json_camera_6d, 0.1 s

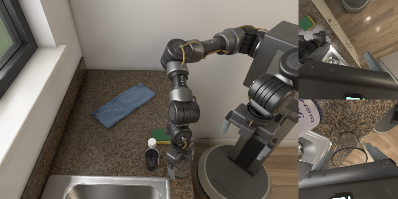R 133 272 847, 14 79 60, 72 -50 49, 106. L 281 131 632, -1 70 72, 69 52 -50, 110. Camera 850, 1 -70 -72
{"right": {"position": [0.133, 0.272, 0.847], "rotation": [-0.680, -0.362, 0.638, 0.720, -0.496, 0.486], "gripper": 0.106}, "left": {"position": [0.281, 0.131, 0.632], "rotation": [0.721, -0.493, 0.486, 0.693, 0.519, -0.501], "gripper": 0.110}}

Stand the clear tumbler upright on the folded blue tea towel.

{"right": {"position": [0.133, 0.274, 0.850], "rotation": [-0.680, -0.362, 0.638, 0.720, -0.495, 0.486], "gripper": 0.106}, "left": {"position": [0.282, 0.131, 0.632], "rotation": [0.721, -0.493, 0.487, 0.693, 0.519, -0.501], "gripper": 0.110}}
